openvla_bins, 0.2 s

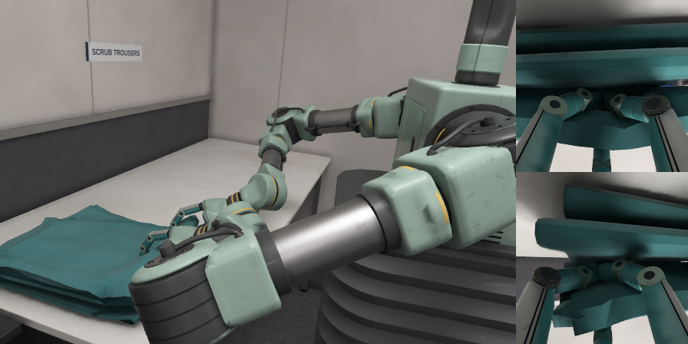R -187 151 890, -87 45 20, -30 -16 -94, 4, tips 0 -8 142, 6 -1 140, -13 9 145. L -221 186 768, -80 37 47, -13 66 -74, 3, tips 0 8 142, 5 0 140, -14 -9 145. Base. Camera 1299, 8 -95 -31

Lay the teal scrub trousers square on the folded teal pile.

128 128 128 128 128 128 44 128 128 128 128 128 128 128 128 128 128 128 128 128 128 128 47 128 128 128 128 128 128 128 128 128 128 128 128
